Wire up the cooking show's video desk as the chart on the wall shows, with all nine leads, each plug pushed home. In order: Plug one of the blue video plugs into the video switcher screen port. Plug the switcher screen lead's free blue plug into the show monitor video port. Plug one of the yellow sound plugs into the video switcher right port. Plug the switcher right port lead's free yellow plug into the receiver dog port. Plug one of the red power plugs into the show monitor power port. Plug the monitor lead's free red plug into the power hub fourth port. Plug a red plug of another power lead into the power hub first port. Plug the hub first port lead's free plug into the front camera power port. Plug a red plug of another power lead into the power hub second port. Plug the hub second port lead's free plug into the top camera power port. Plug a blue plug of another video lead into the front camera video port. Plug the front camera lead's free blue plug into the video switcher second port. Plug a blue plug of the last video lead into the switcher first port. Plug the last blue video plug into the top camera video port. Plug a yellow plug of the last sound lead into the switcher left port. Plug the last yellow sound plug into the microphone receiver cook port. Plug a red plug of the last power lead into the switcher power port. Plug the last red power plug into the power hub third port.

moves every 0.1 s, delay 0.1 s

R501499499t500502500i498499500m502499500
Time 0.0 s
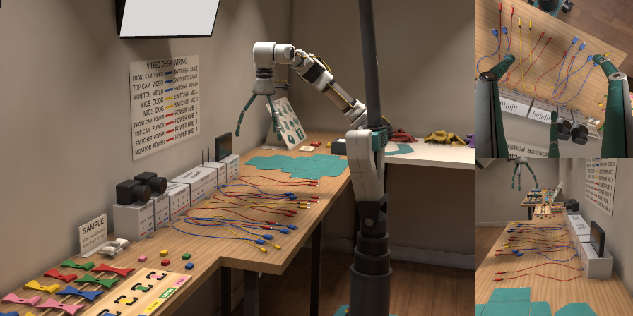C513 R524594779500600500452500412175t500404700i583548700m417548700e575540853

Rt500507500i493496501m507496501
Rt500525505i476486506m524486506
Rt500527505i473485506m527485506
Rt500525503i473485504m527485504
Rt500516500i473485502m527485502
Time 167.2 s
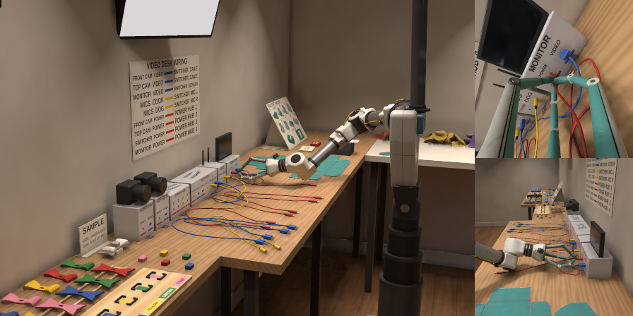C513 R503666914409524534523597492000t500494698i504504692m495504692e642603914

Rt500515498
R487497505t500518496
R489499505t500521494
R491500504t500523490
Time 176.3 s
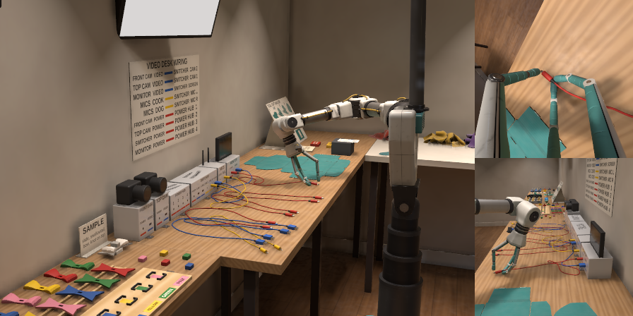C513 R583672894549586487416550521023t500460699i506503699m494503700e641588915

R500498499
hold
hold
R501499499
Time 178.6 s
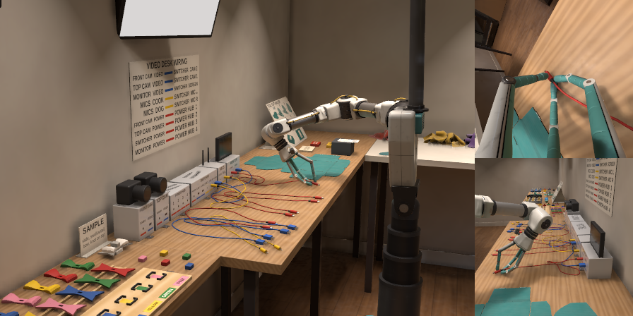C513 R584672894562577484425564519010t500481700i506503699m494504700e627587910

Rt500508499m502498499
Rt500509498i498497500m502496498
R500493498500498500500i497495499m503494497e498495499
R498484498500495501500t500507498i497493499m504492497e495484498
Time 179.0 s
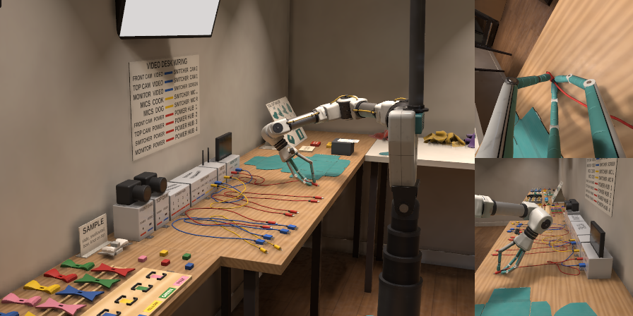C513 R584672894562577484425564519008t500486700i506505700m494505700e627587910

R493473496500484503500i497492498m504490497e490469495
R486463494500468506500e484453490
R479461493500454507500e480450486
R475464494500446506500e481451483
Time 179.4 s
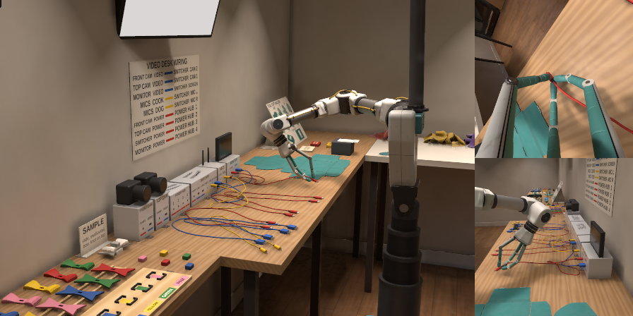C513 R582665894561579494422562507006t500485701i506503700m494503699e624579909

R474471495500443504500e484464485
R473476495500442502500e489476489
R473481495500441501500e494485493
R472484496501441500500e498489496
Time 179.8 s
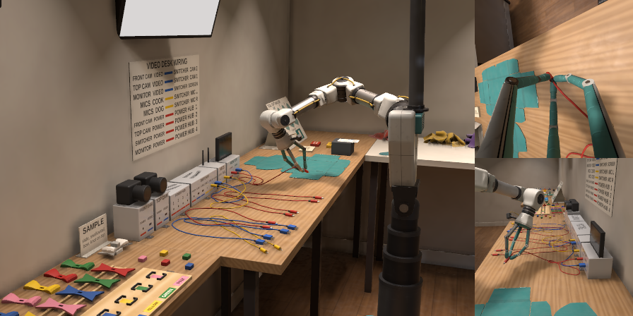C513 R573655895549582529429557459006t500485701i506503700m494503699e619565904

R472487496502441499500
R471488498503442498500
R471491498504442499500
R471493499506442499500
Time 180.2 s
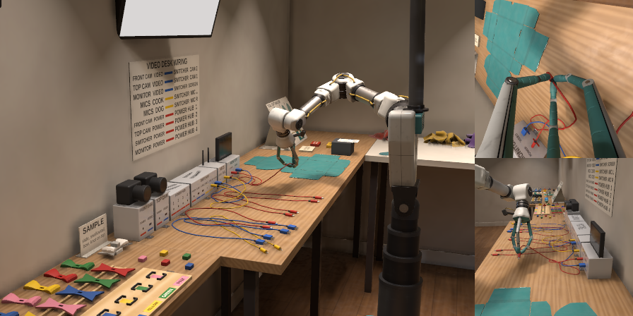C513 R561651896522581554469558425006t500485701i506503700m493503699e619562903

R471494500507442500500
R471495501508442501500e543521525
R471496502508444503500e554532530
R473497503507448504500
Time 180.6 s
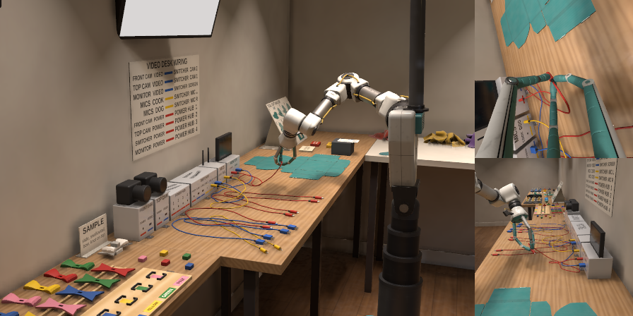C513 R549649897483577561520563425006t500485701i506503700m493502699e628563908

R477497504507456505500
R483497503505466504500e547525515
R489498501504477503500e536521510
R494498500502487502500e521515506
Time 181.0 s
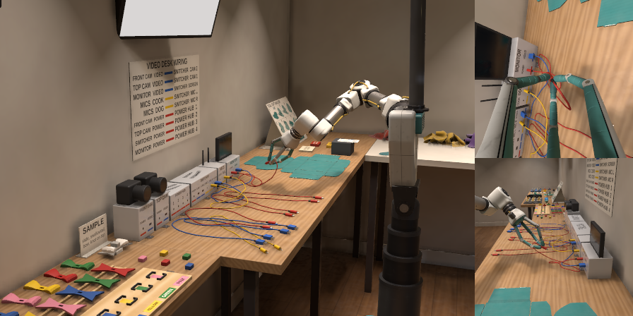C513 R539648898451572549551569449006t500485701i506503700m493502699e644572915

Re511507503
hold
hold
hold
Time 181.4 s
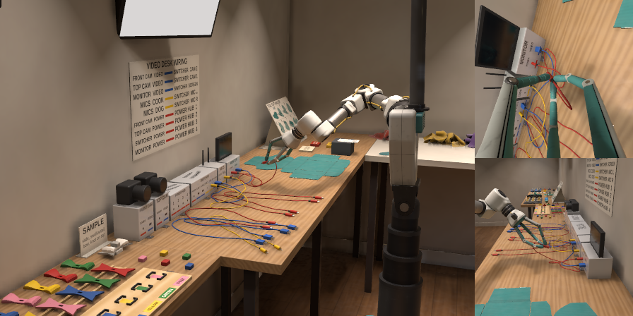C513 R537648898445571544555571456006t500485701i506503700m493502699e648576917

hold
B500505500
B500513500
B500522500
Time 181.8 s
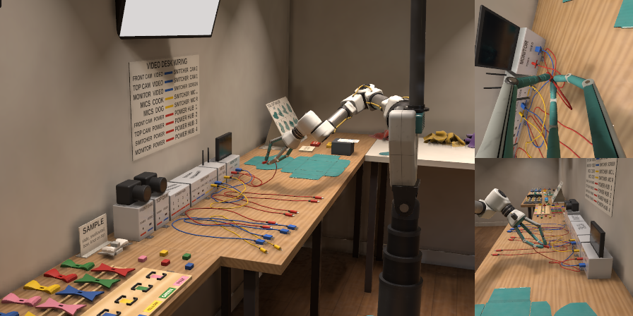C513 R536648897445570544555571456006t500485701i506503700m493502699e648576916

B499531500
B499540500
B499547500
B499553500
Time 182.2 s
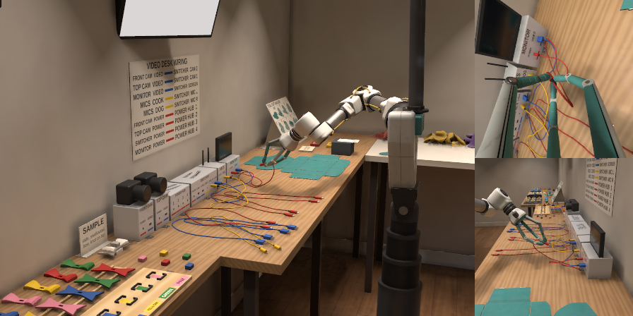C513 R532648886445571544555571456006t500485701i506503700m494502699e643575904

R500499498 B499558500
B499563500
B498567500
B498570500
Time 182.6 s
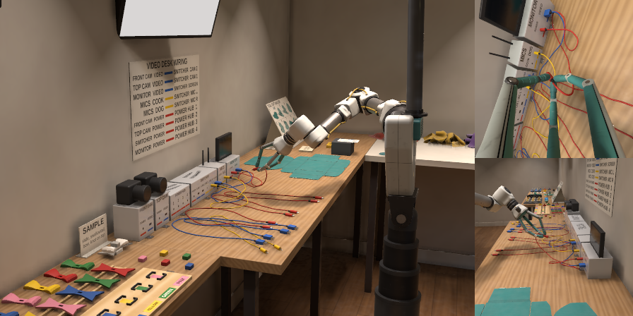C513 R524648862445570544555571456006t500485701i506502700m494502699e634575881

B498571500
B499571500
B499570500
B499568500
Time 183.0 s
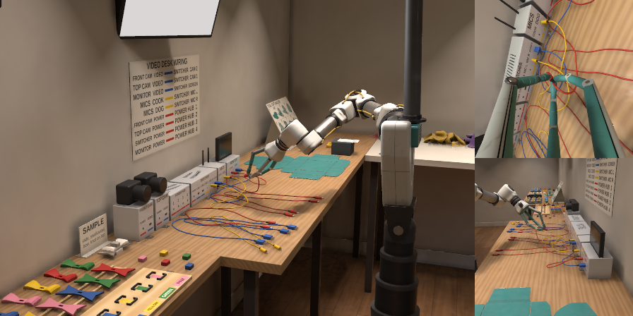C513 R513648834445570544555571456006t500485701i506502700m494502699e625576853

B498565500
B498561500
B499555500
B499548500
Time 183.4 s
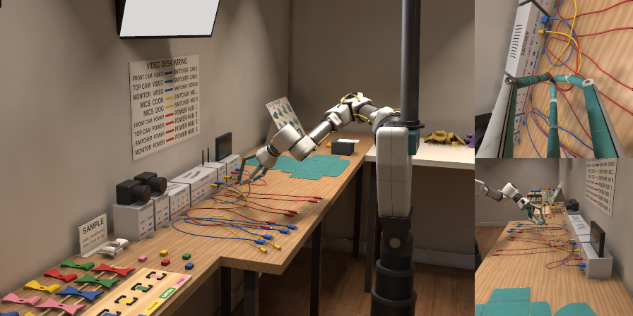C513 R504648807445570545555571456006t500485701i506502700m494502699e616576827

B499541500
B499534500
B500525500
B500516500
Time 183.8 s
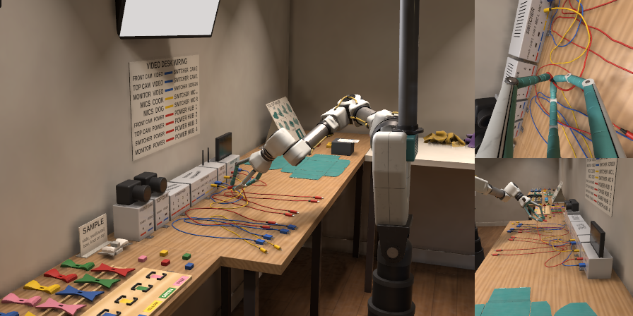C513 R498648790445570545555571456006t500485701i506502700m494502699e611576810

hold
hold
hold
R495501505500497500500 B500501500
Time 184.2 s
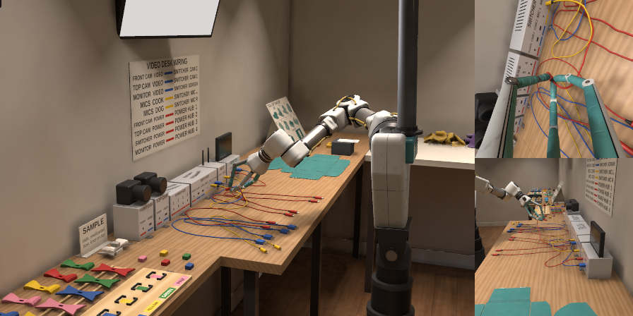C513 R496648786445570545555571456006t500485701i506502700m494502699e609576806

R486503507501493501500
R472508514503487504500
R460515521505483508500
R454523528507482513500
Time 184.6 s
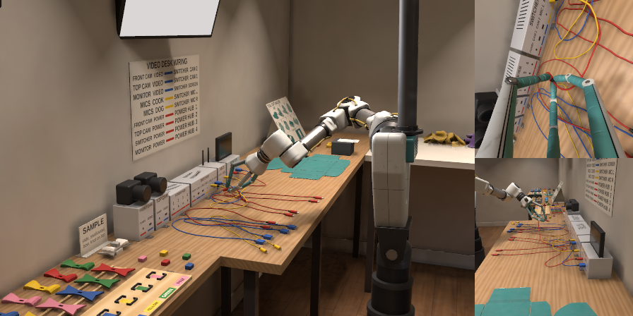C513 R492650789441570541557572460006t500485701i506502700m494502699e609577806

R452529529508483516500
R457534525509486518500
R464535519509489518500
R475533511507493515500
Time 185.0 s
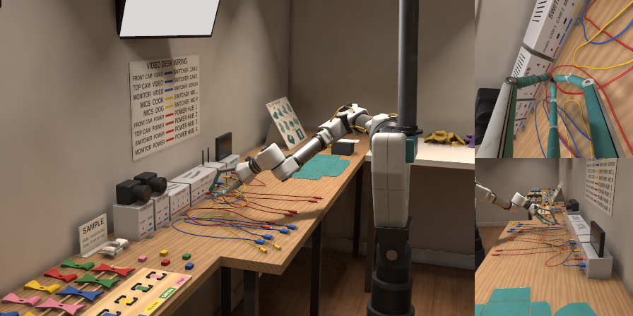C513 R475657798425556534551583476006t500485701i506502700m494502699e609586806

R484526506504496511500
R492516501
R497507500501499503500
R499501499
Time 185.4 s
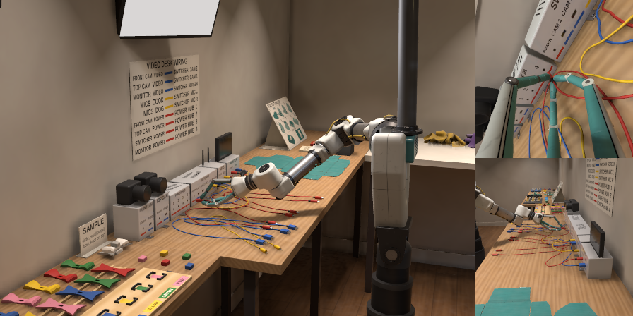C513 R468666801416544533540590484006t500485701i506502700m494502699e606596805

hold
hold
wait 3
R500497500e499497500
hold
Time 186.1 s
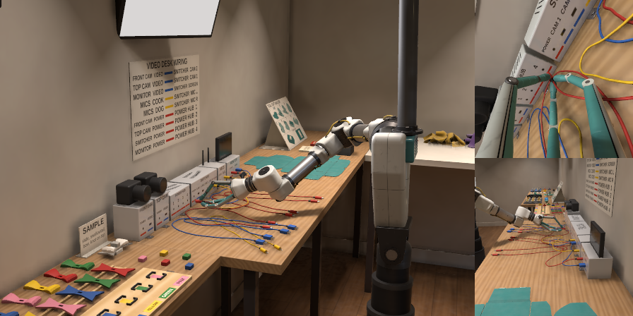C513 R468666801415542532540591485006t500485701i506502700m494502699e606597805

hold
hold
hold
R496498498501502502500
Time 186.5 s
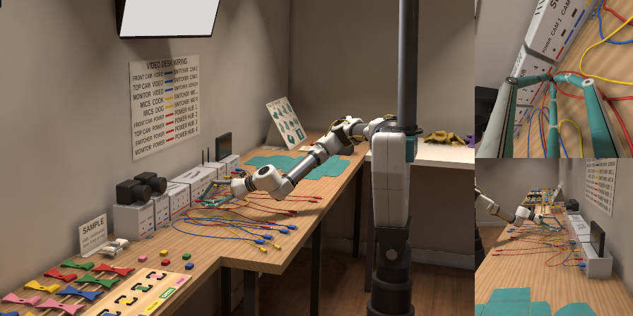C513 R467666802415542532540591485006t500485701i506502700m494502699e606596805

R492498497502504504500
R489499497502505505500
R490499498502504504500
R493498498501503503500
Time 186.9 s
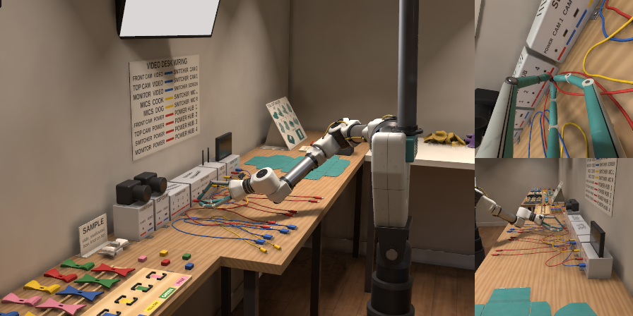C513 R465666801415539536536592484006t500485701i506502700m494502699e603598804

R496498498501502502500
hold
hold
hold
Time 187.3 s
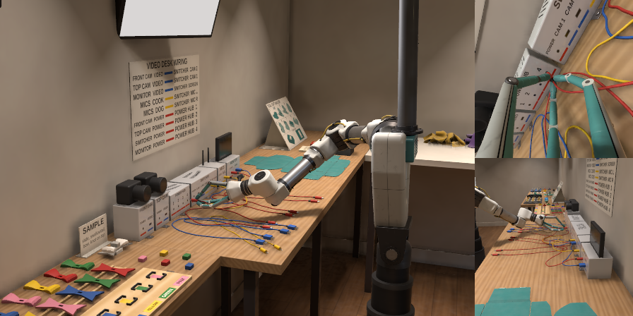C513 R463666802415537538533593485006t500485701i506502700m494502699e601599803

hold
R498499498
R497500498
R495501498
R495501499
R496501499
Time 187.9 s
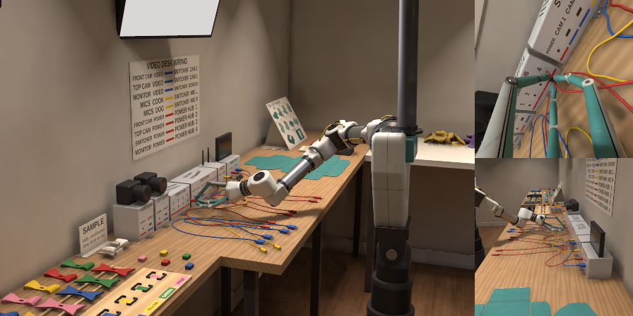C513 R462666801415537538533593485006t500485701i506502700m494502699e599600802

R497500500
R498499500
R498497500
hold
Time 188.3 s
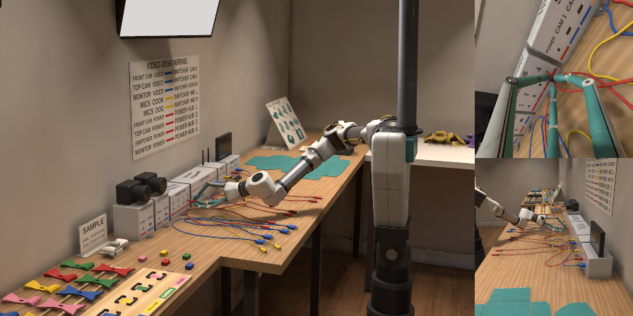C513 R461667802415537538533593485006t500485701i506502700m493502699e598600802

R498496500
hold
hold
Ri499501500m501501501
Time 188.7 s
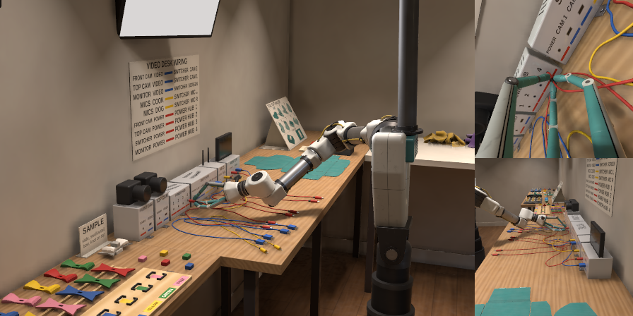C513 R461667802415537538533593485006t500485701i506502700m494502699e598600802

Ri499502499m502502501
Ri499502498m502502501
Ri499499498m503498500
Ri497495498m503493499
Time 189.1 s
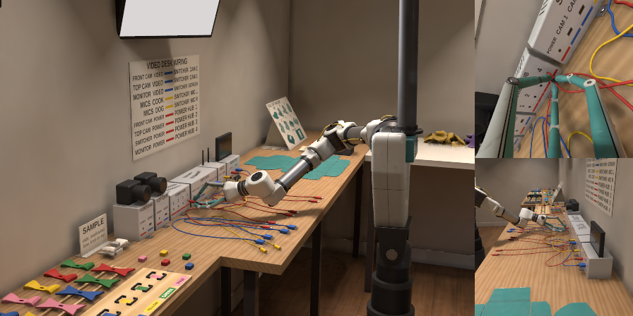C513 R460666802415537538533593485008t500489699i507507700m494507700e598600802

Rt500503500i496492498m503490497
Rt500505501i496491499m503489497
Rt500505500i497491499m503489497
Rt500508499i496493499m503489497
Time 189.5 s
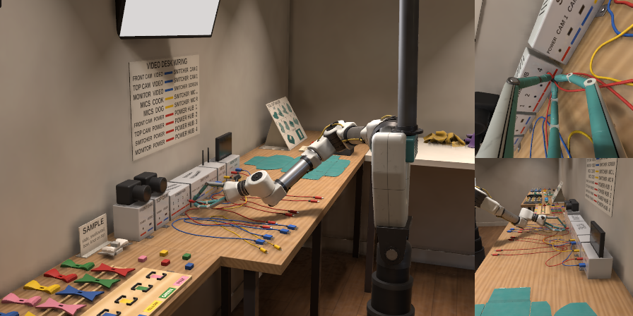C513 R461666802415537538533593485006t500487701i508504700m495505700e598600802

Rt500511496i494494498
Ri493495497m503491497
Ri492495497
hold
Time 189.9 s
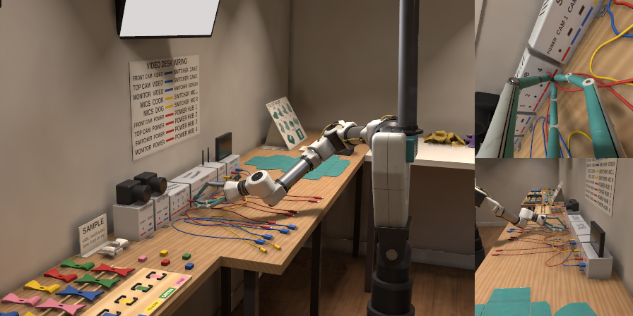C513 R461666802415536538533593485006t500487701i507503700m494504700e598600802

hold
hold
R500498500t500506498i499499499m502499499
R500497500t500509497i498498498m504498499
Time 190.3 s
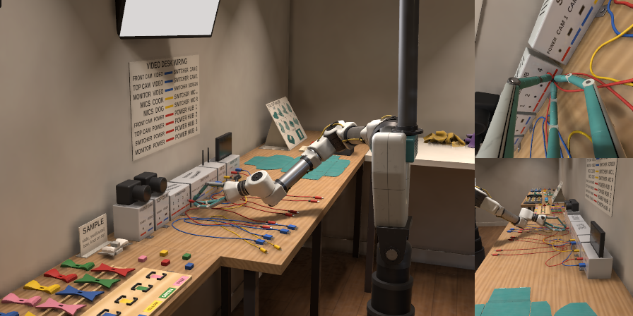C513 R461666802415537538533593485006t500488701i506504700m493504700e598600802

Rt500511495i497497497m505497498
R500496500t500513495i496494496m506493498
R499497501t500513495i494491496m506490497
R497497501t500513496i491488495m506486496
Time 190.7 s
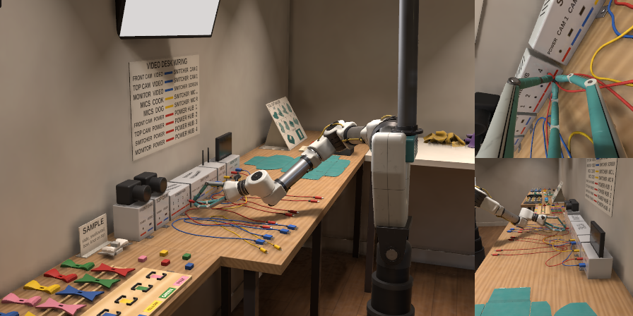C513 R460666802415537538533593485006t500491699i508506700m494507700e598600802

hold
hold
hold
R498497500t500500501i495499500m500494499
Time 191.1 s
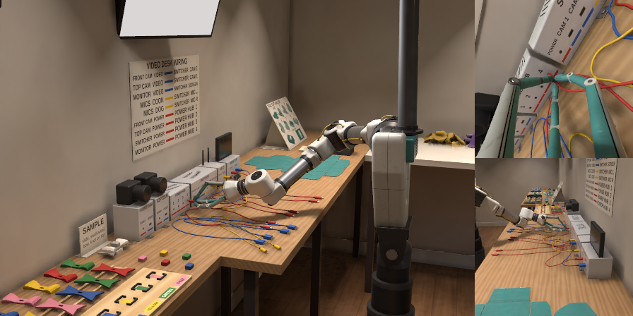C513 R460666802415537538533593485005t500492699i508504699m494507700e598600802

R499496499i493498500m500490498
Ri490497500m501487498
R499496499t500503499i489495498m503484497
R497496500t500506497i489495497m506484496
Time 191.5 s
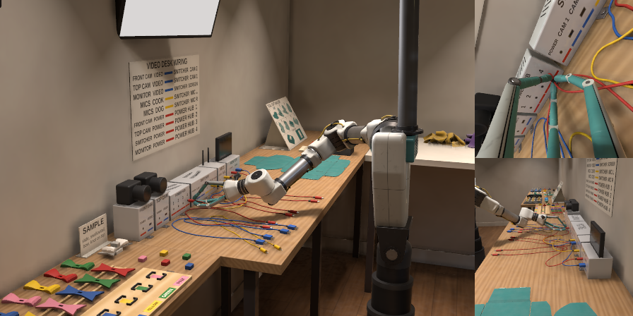C513 R460665802415537538533593485006t500488701i505504701m491504700e598599802

R495497501t500510496i491495496m510486496
R495497501
Rt500504499i503500499m506503499
Rt500507498i504500498m510504498
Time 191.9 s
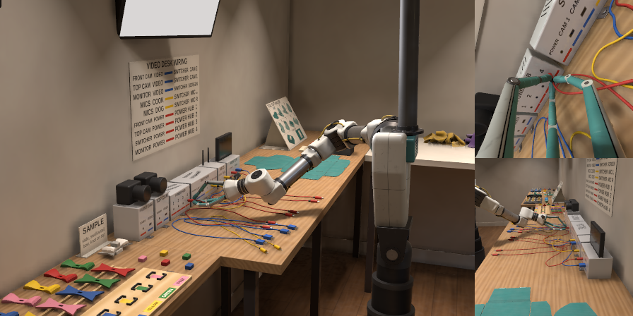C513 R460665802415537538534593485005t500488700i504503700m490501700e598599802

Rt500510498i504499498m512504497
Rt500510497i501496497m512498496
Rt500507498i495493497m509491496
Rt500503499i489490498m507483496
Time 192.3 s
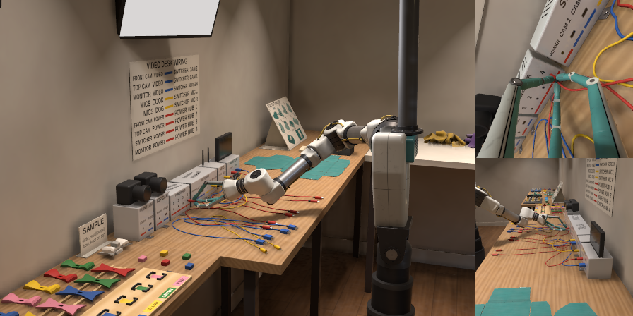C513 R459665803415537538533593484007t500495699i512505699m497512699e598599802

hold
Rt500485501i508506500m488508500
Rt500489498i508509497m491511498
Rt500490498i508510497m494513497
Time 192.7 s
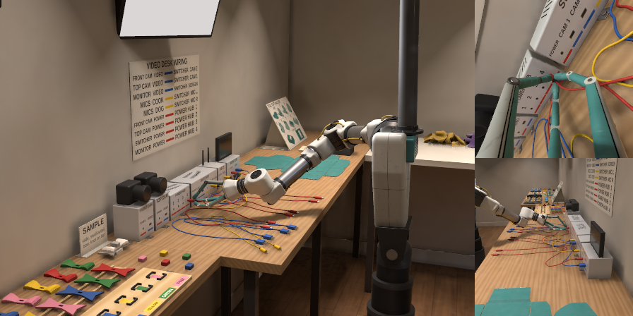C513 R460665803415537539533593484016t500485700i513504699m492511699e598599802

Rt500493500i505505500m493505500
Rt500498502i501501502m495496502
Rt500501501i499499502m496492502
Rm499493501
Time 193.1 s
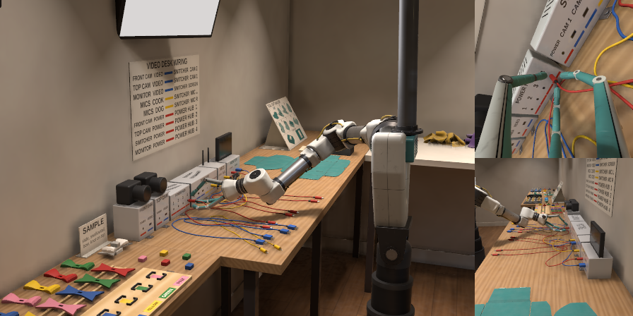C513 R459665803415537538533593485033t500478700i519511699m483517699e598599802

Rm500496500
Rt500501500m500498500
hold
Rm500499500
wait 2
R503500498502499504500
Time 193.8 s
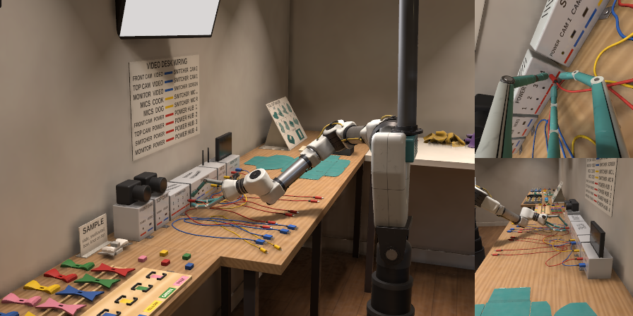C513 R459665803415537538533593485028t500480699i518510699m483510699e598599802

R507502498503497507500
R510505498504495509500
R510504499504495510500
R507503498503496507500
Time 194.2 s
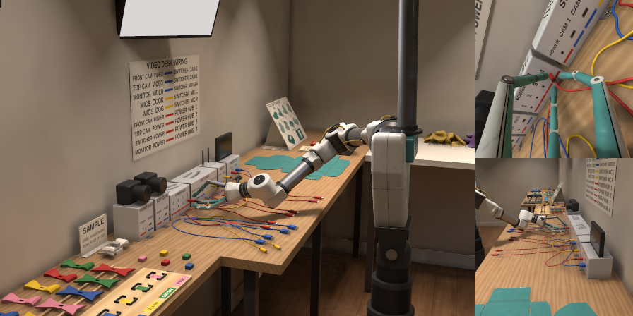C513 R461665802412529537527596488028t500480699i518510699m483510699e600602802

R504501498
R502499498501499502500
hold
hold
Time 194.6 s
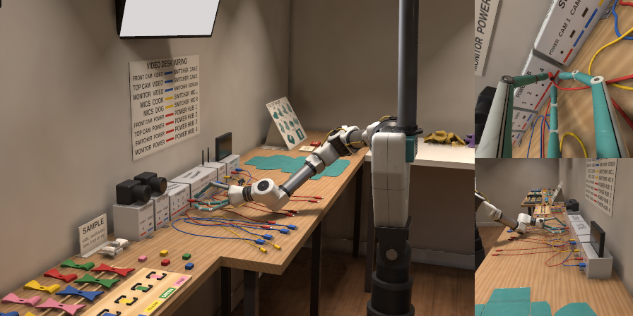C513 R462666802409524535523597491028t500480699i518510699m483510699e602605802

hold
Rt500516499i478487492m523487491
Ri476487491m523486491
Rt500514498i477487489m523487489
Rt500514497i477488488m522488488
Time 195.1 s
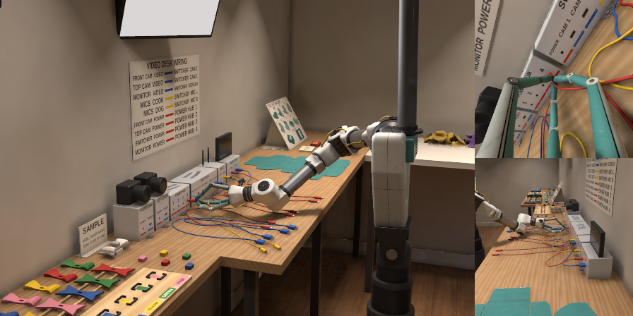C513 R462666802409524535522597491002t500490700i506502695m495503695e602605802

Rt500521494i477489488
Rt500523492
Rt500526489
Rt500527488
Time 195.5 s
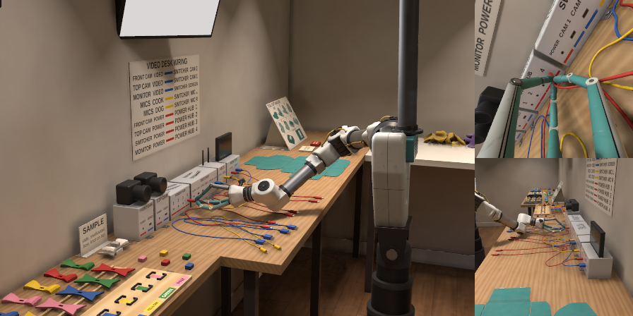C513 R462666802409524535522597491000t500493700i505503695m495503695e602605802

Rt500527488
hold
hold
hold
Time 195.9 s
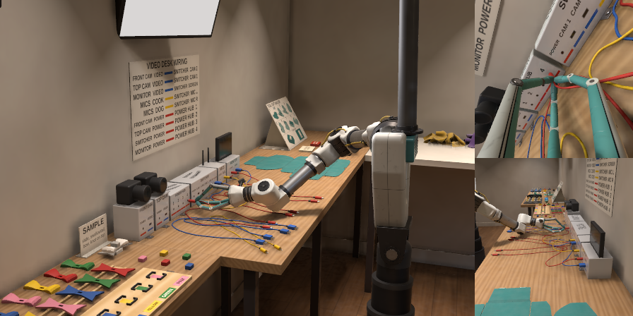C513 R462666802409524535522597491000t500495699i505504695m494504695e602605802

R500499498
R499498498
R498498498
R496498499
R494498500
